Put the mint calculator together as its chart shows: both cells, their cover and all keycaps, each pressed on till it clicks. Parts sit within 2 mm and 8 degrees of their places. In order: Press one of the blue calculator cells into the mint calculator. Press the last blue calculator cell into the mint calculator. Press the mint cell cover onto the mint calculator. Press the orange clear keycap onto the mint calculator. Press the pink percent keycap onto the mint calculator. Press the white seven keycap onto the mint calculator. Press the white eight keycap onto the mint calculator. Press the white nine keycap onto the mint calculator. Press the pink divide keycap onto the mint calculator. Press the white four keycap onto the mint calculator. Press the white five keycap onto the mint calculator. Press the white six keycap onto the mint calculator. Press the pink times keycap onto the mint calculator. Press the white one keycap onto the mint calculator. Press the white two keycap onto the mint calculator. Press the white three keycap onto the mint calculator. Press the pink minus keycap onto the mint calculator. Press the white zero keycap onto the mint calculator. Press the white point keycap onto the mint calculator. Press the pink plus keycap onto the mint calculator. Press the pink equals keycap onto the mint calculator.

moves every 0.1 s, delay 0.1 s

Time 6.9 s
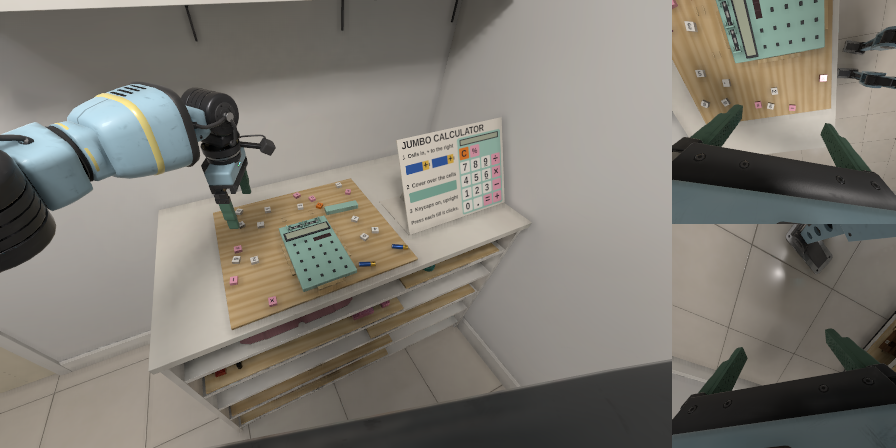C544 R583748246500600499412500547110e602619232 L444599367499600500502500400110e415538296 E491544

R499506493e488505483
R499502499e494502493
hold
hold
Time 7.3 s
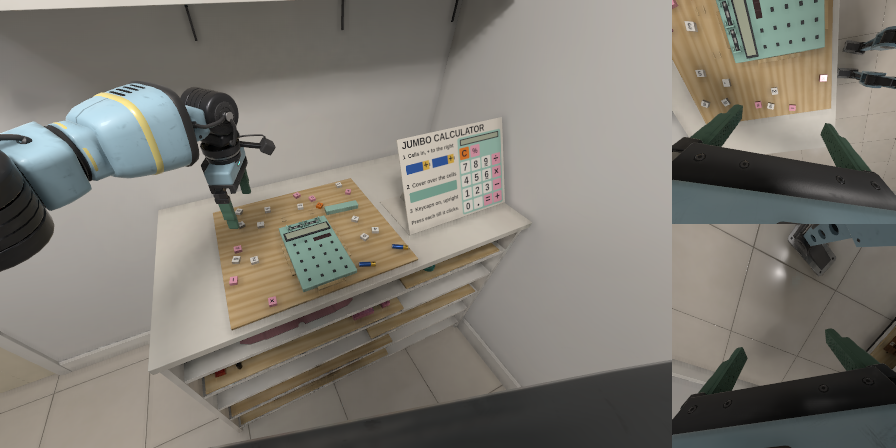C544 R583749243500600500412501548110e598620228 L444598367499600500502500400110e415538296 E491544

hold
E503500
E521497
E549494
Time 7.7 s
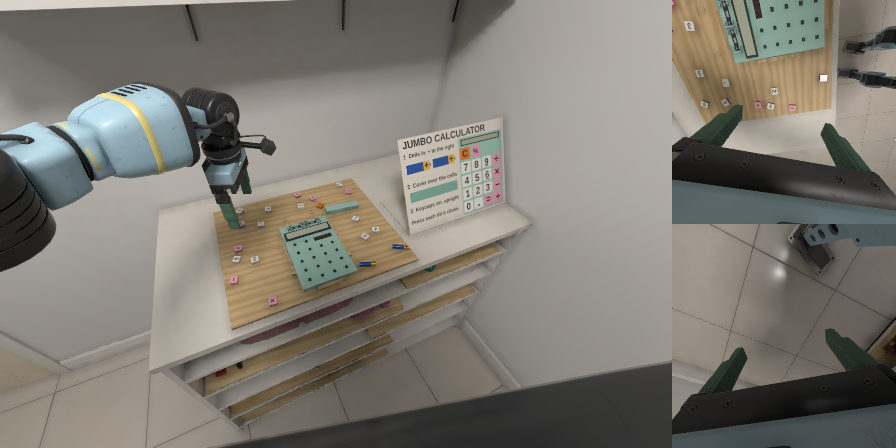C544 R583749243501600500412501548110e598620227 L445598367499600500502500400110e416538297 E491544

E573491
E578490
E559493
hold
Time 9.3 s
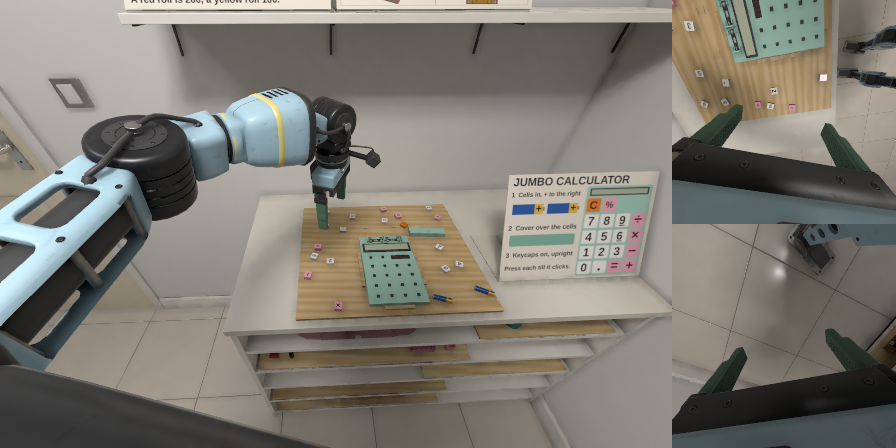C541 R582750212500600500435501576110e591621192 L496599377499600500467500406110e443539321 E512541

L494500498 B503497498
L494500497500499500500 B503497498
L495500498 B503497498
L493500497 B504496498
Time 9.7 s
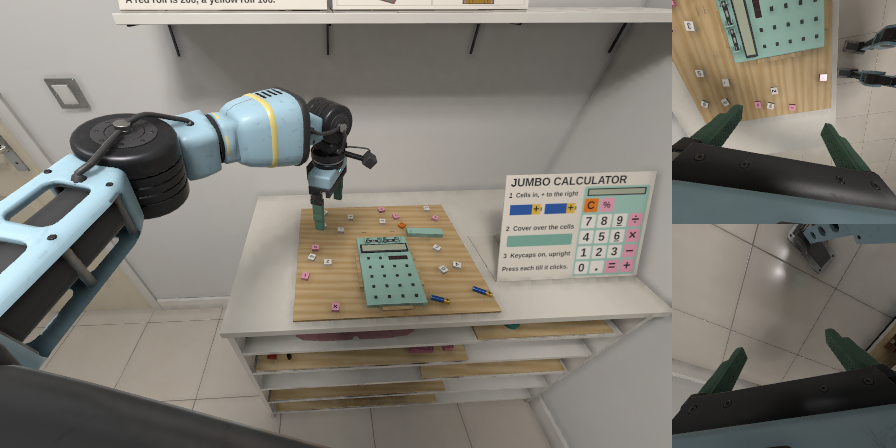C541 R582750212500600500435501576110e591621192 L494599376499600500467500406110e440538321 E512541

L492500496 B505495498
L492500496 B505495498
L492500496500499500500 B505495497
L490500496 B505495497
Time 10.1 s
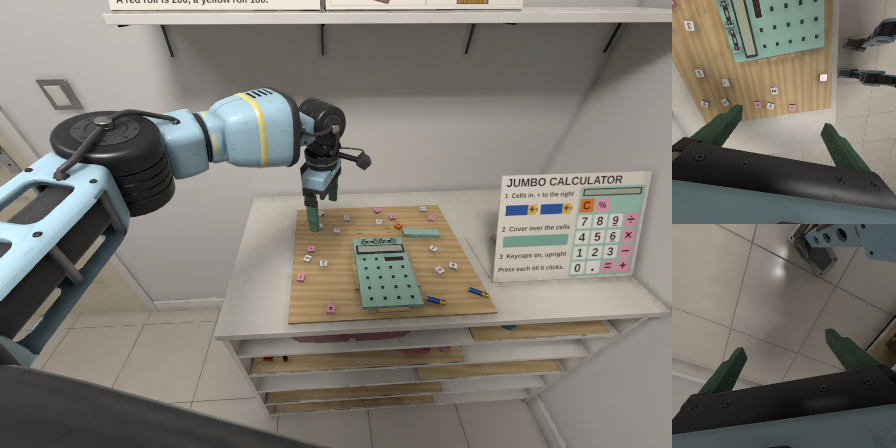C541 R582750212500600500435501576110e591621192 L490599374499600500468500405110e434537321 E512541

L489500495 B506494497
L488500495 B506494496
L489500495499499500500 B506493496
L488500494 B507493496
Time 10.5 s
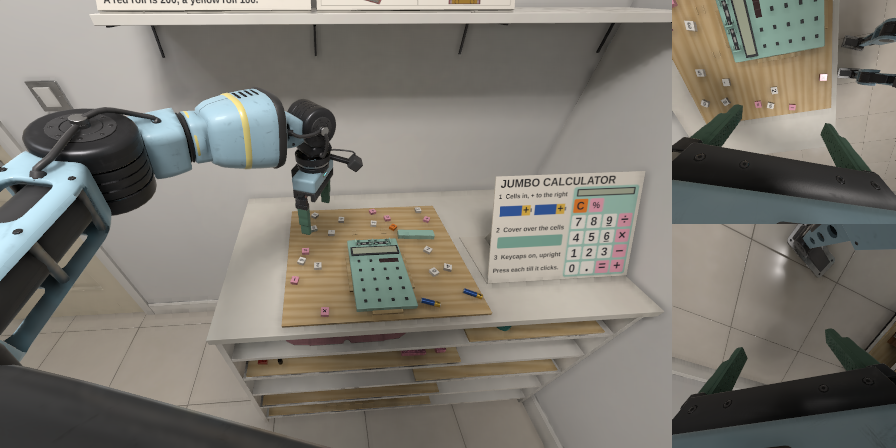C541 R582750212500600500435501576110e592621192 L485599372499600500468500405110e428537321 E512541

L486500493500499500500 B508492496
L486500494 B508492496
L486500494500499500500 B508492496
L485500493 B508492495
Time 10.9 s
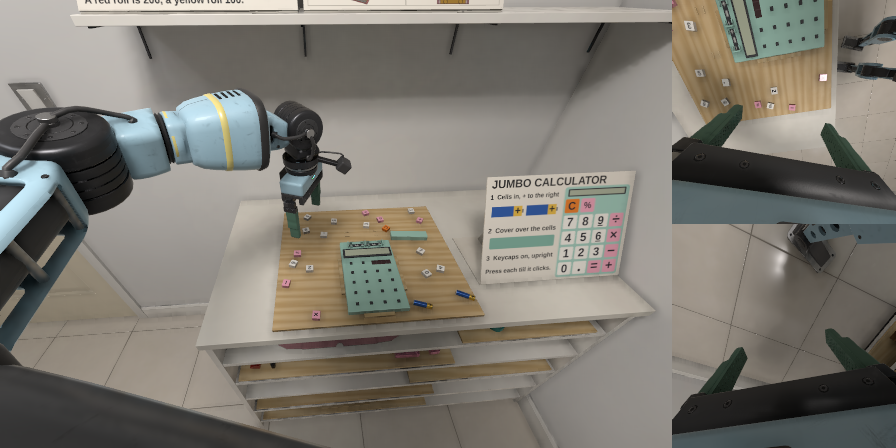C541 R582750212500600500435501576110e591621192 L480599370499600500470500405110e422536320 E512541

L484500492500499500500 B508491495
L484500492 B509491495
L484500492499499500500 B509491495
L484500492499499500500 B510490495
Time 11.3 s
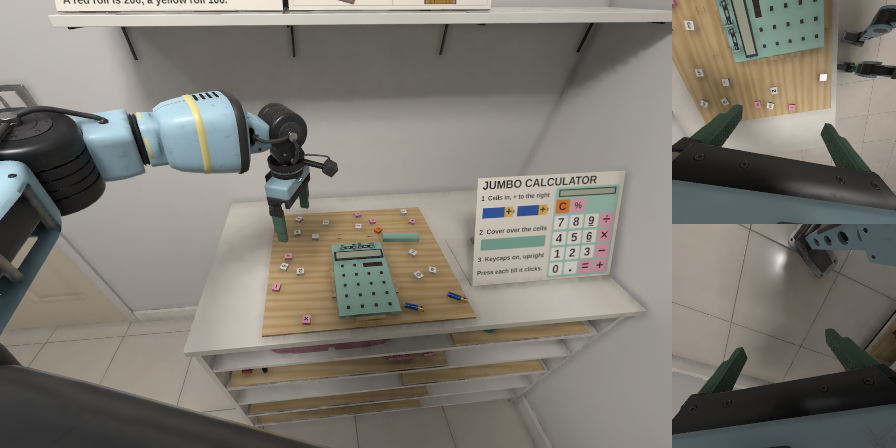C541 R582750212500600500435500576110e591621192 L474599366499600501471500404110e414536318 E512541

L483500492500499500500 B510490495
L483500491500499500500 B510490494
L482500490500498500500 B510490494
L481500490 B511489494
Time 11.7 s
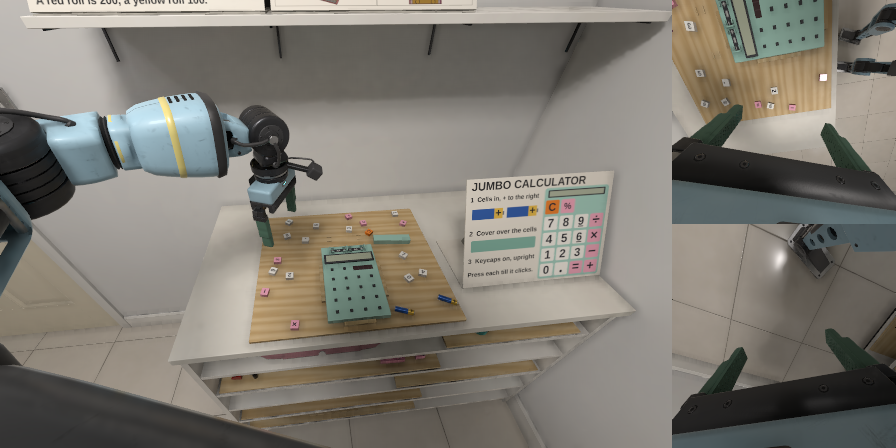C541 R582750212500600500435501576110e592621192 L465599362500600500473500404110e405535315 E512541

L481500491500499500500 B511489494
L481501491 B511489494
L481500490499499500500 B511488494
L480499489500498500500 B511488494
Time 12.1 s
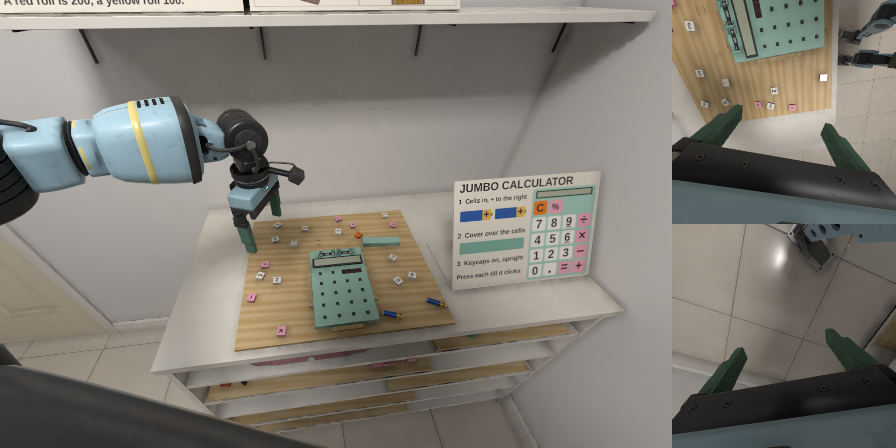C541 R582750212500600500435501576110e592621192 L457599358500600500474500403110e397536311 E512541

L480499489500498500500 B511488493
L480500488e482497488 B512488493
L480501488499499500500 B512488493
L480500489 B512488494
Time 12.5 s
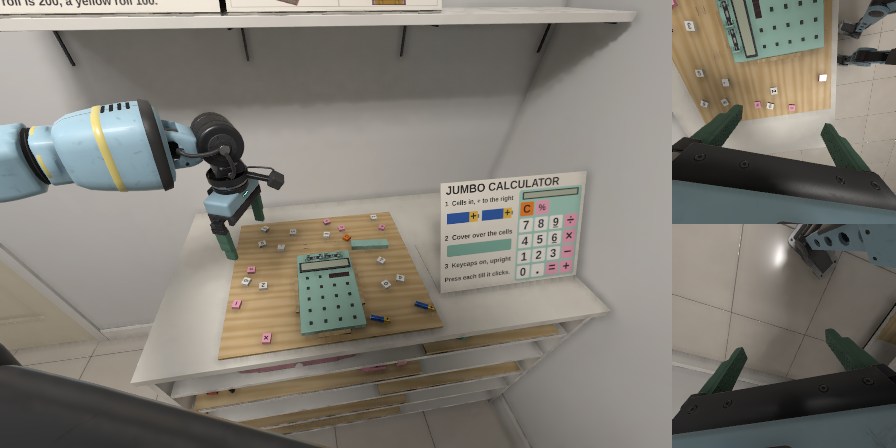C541 R582750212500600500435500576110e591621192 L450599354500600500476500403110e390535306 E512541

L479500489500499500500 B512488494
L479500488500498500500 B512488493
L479500487 B512488493
L479500488500499501500 B512487493
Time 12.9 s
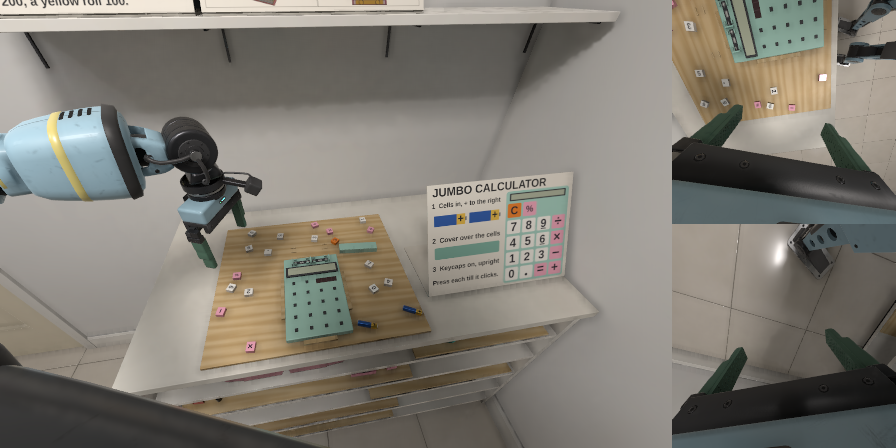C541 R582750212500600500435500576110e591621192 L441599348500600500478500402110e381536300 E512541

L479500488500499501500 B513487493
L480500487500498500500 B513487493
L479500487 B512487493
L478500487500499500500 B512487493
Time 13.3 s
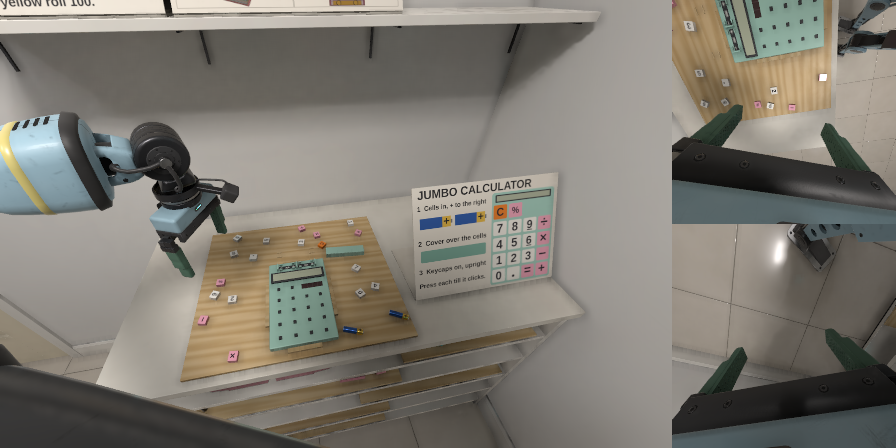C541 R582750212500600500435501576110e592621192 L431599342500600500481500402110e373538291 E512541

L479500487500499500500 B512488493
L480500487500498500500 B513488493
L479500487 B513487493
L479500487499499500500 B513487493
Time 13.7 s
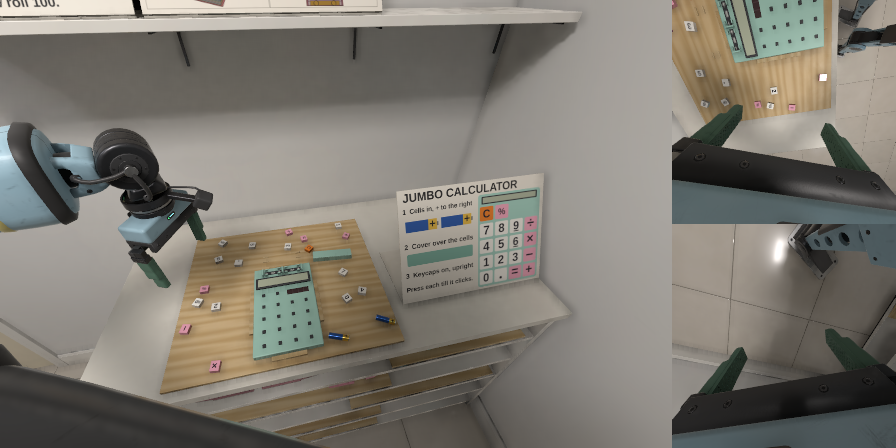C541 R582750212500600500435501576110e592621192 L422599336500600501483500402110e367541282 E512541

L480500487499498500500 B512487493
L481500486 B512488493
L480500486500499500500 B512488493
L480500487500499501500 B512488493
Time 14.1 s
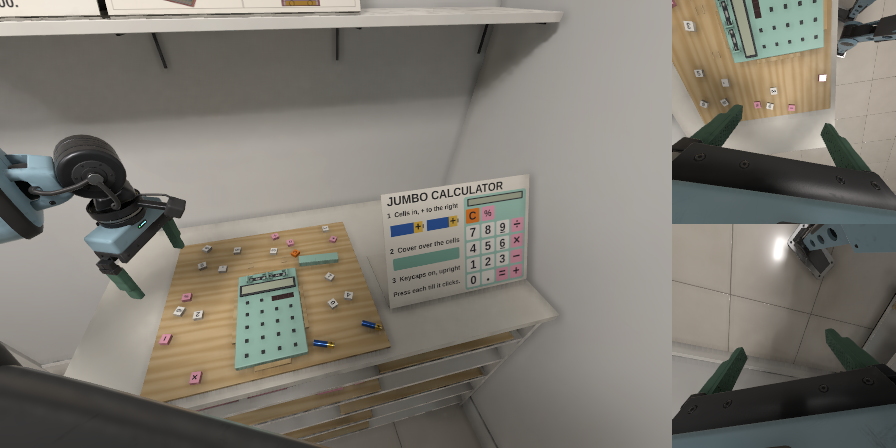C541 R582750212500600500435500576110e592621192 L413599331500600500485500401110e361543273 E512541

L480500487500498501500 B512487494
L481500487 B512488494
L481500487500499500500 B512488493
L481500487500499500500 B511488493
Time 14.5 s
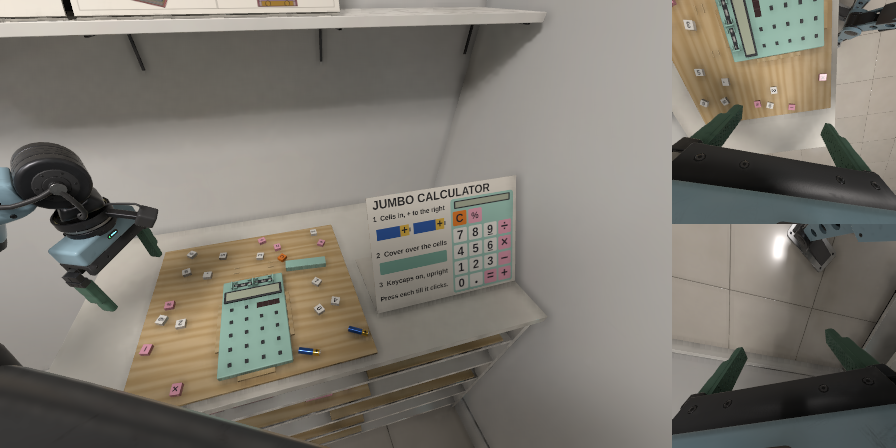C541 R582750212500600500435500576110e591621192 L405599325499600500486500401110e358545265 E512541

L482500487500498500500 B511488494
L483499486 B511489494
L483500487500499500500 B511489494
L482501488500499500500 B511489494
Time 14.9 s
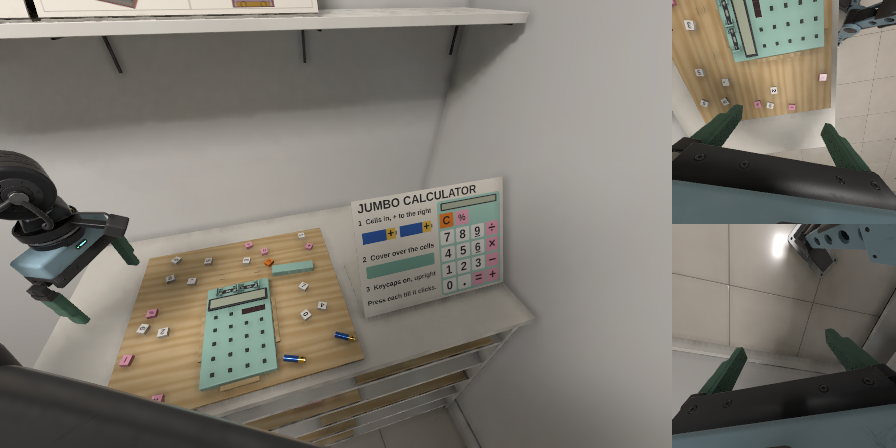C541 R582750212500600500435500576110e591621192 L398599320499600500488500401110e355548256 E512541

L483500488e496509481 B511489494
L484500488500499500500e498510482 B510490494
L485500489500498500500e498509481 B510490494
L484500488e499508482 B510490495
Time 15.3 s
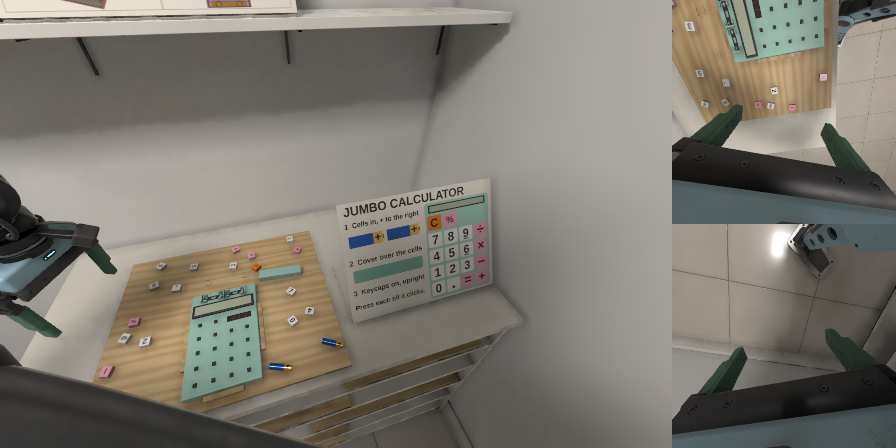C541 R582750212500600500435501576110e591621192 L390599314500600500490500401110e354552247 E512541

L485501488 B510490495
L486500489500499500500 B509491495
L486500489 B509491495
L486500489500499501500 B509491495
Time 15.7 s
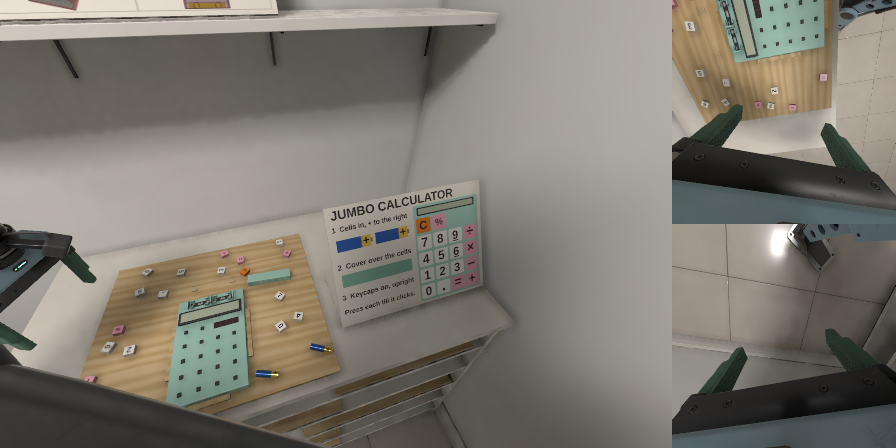C541 R582750212500600500435501576110e592621192 L383599309500600500492500400110e354556238 E512541

L487500490500499501500 B508491495
L488500491 B508492495
L488500490500499500500 B508492496
L488500491 B507493496
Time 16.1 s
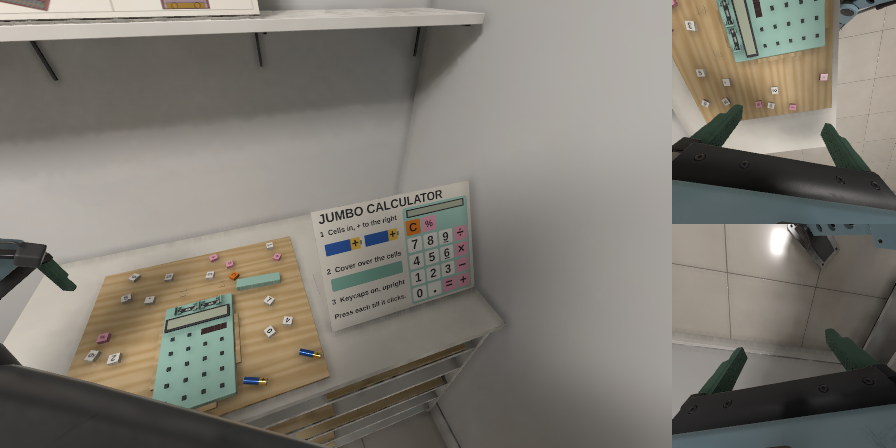C541 R582750212500600500435500576110e591621192 L379599305499600500493500400110e354557233 E512541

L490500492500499500500 B507493496
L490500492 B507493496
L491500492e502505490 B506494497
L491500493499499500500e502507493 B505494497
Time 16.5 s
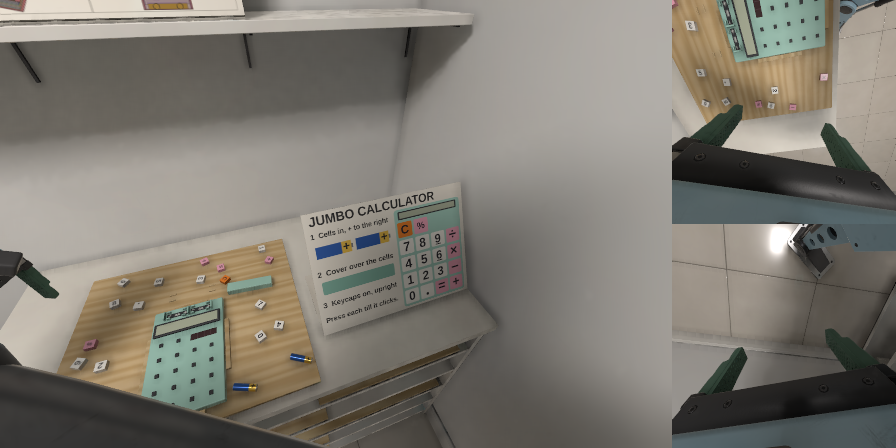C541 R582750212500600500435501576110e591621192 L373599301499600500494500400110e355559227 E512541

L491500493e502505494 B505494497
L492500494500499500500e501502491 B505495497
L494500494 B505496497
L493500495 B505496498
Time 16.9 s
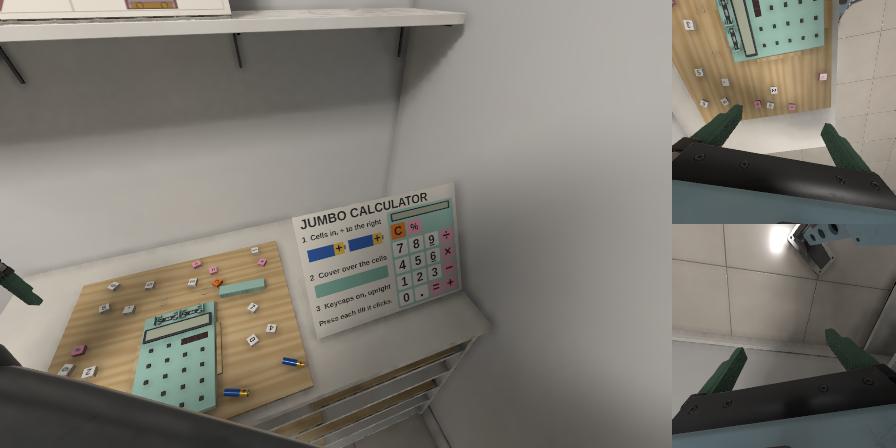C541 R582750212500600499435501576110e591621192 L370599298500600500495500400110e355560225 E512541

L494501495 B504496498
L495499495 B503496498
L496500495 B503497498
L496500497500499500500 B503497499
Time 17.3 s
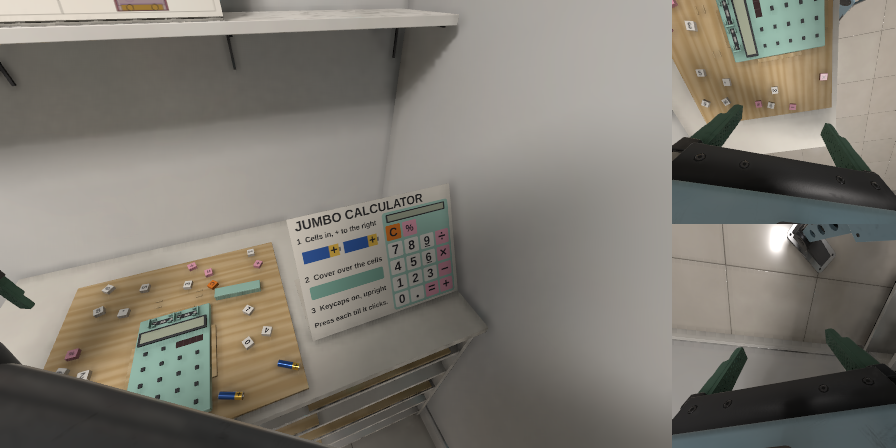C541 R582750213500600500435501576110e591622193 L368600296500600500495500400110e356561222 E512541

L496500498 B502498499
L497500498 B502498499
L498500498
L499500499
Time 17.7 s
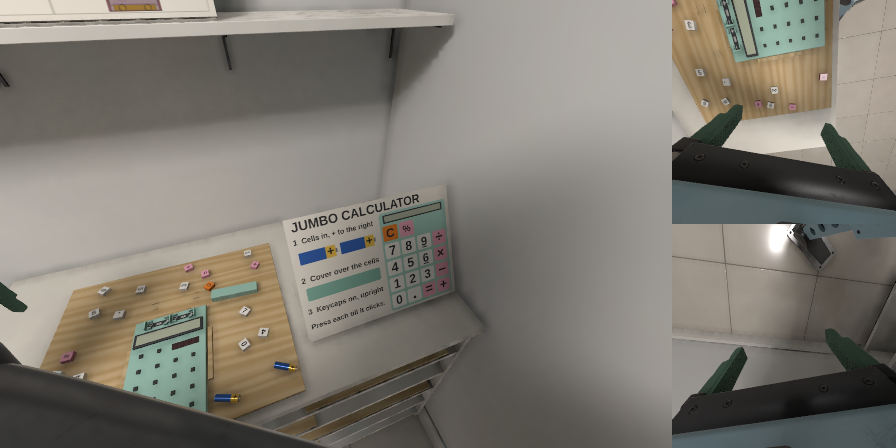C541 R582750213500600500435501576110e591622193 L367600295500600500496500400110e356561221 E512541

B500499500
L499500499
hold
hold
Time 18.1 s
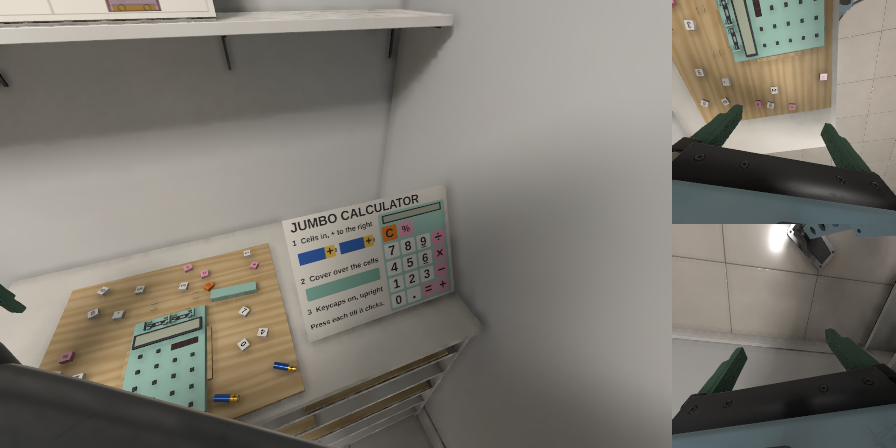C541 R582750213500600500435501576110e591622193 L366600295500600500496500400110e356561220 E512541

hold
E502501
E517513
E540531
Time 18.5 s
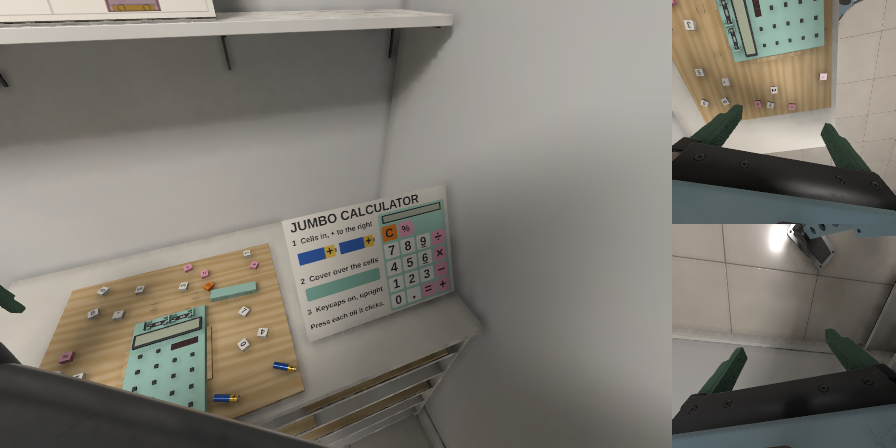C541 R582750212500600500435501576110e591621192 L366600296500600500496500400110e357561221 E512541

E557544
E553542
hold
hold
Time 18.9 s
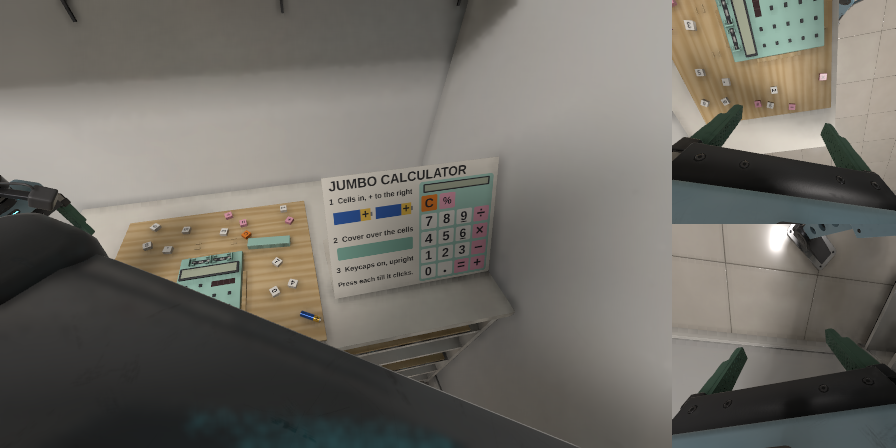C550 R578747199500600500450501587110e583619178 L381597321500600500477500403110e357558249 E523549

hold
hold
hold
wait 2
L500500500500500500460
